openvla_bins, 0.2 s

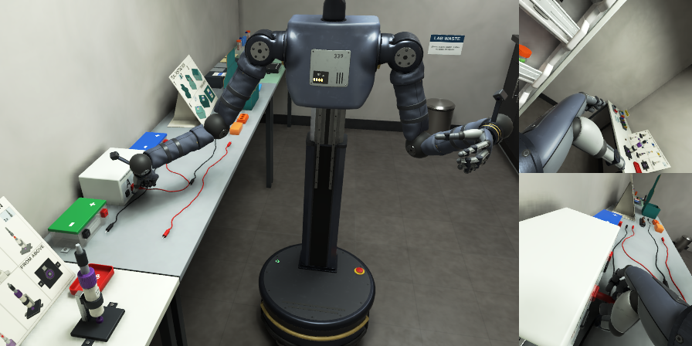R -461 64 1627, -35 77 53, 20 -49 85, 13, tips 17 27 106, 18 67 108, 6 43 74, -10 40 66, -21 39 60. L 485 -68 1082, -99 12 -7, -12 -48 87, 96, tips 15 12 123, 21 -106 124, 4 -106 125, -13 -107 122, -28 -104 102. Base. Camera 885, -2 -87 -50

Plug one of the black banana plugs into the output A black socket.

132 122 122 127 123 126 34 128 128 128 128 128 128 128 128 128 128 128 128 128 128 128 128 128 128 128 128 128 255 128 128 128 128 128 128 128 128 128 128 128 128 128 128 128 128 128 128
